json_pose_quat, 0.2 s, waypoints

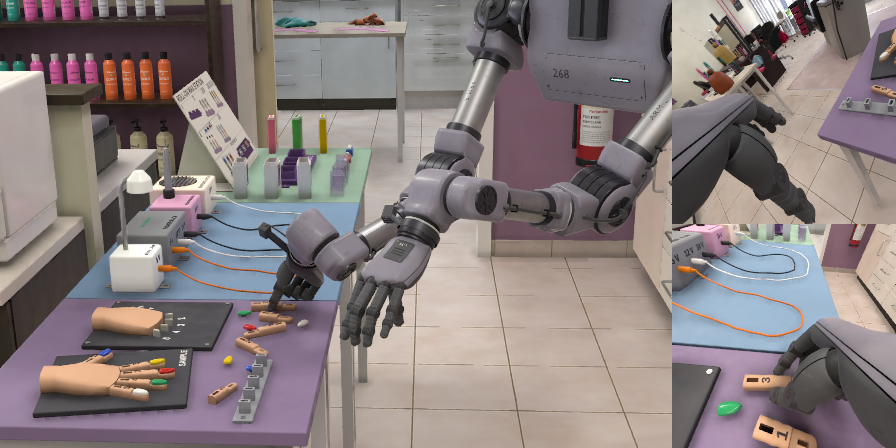R 511 -400 15, 31 -39 -87, -89 -45 -11, 6, tips 15 30 125, 21 59 126, 5 44 74, -11 40 66, -27 38 59. L 675 17 138, 14 -4 -99, -99 -11 -14, 96, tips 15 12 123, 26 -105 124, 5 -106 125, -16 -106 122, -40 -102 103. Base. Camera 1687 982 739, -66 -68 -30, -71 70 -2
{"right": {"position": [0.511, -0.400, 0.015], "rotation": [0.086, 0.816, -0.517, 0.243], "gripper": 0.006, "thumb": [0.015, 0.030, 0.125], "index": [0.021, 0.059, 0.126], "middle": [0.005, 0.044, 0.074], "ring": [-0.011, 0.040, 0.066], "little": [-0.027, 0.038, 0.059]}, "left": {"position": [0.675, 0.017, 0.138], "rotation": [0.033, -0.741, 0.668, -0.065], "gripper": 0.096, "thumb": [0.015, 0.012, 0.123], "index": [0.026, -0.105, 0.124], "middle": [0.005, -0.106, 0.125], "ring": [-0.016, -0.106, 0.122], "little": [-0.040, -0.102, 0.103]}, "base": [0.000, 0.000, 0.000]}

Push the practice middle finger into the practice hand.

{"right": {"position": [0.511, -0.400, 0.030], "rotation": [0.090, 0.819, -0.511, 0.245], "gripper": 0.000, "thumb": [0.017, 0.044, 0.120], "index": [0.020, 0.046, 0.121], "middle": [0.005, 0.044, 0.069], "ring": [-0.011, 0.040, 0.061], "little": [-0.027, 0.038, 0.057]}, "left": {"position": [0.676, 0.017, 0.138], "rotation": [0.029, -0.741, 0.668, -0.063]}}
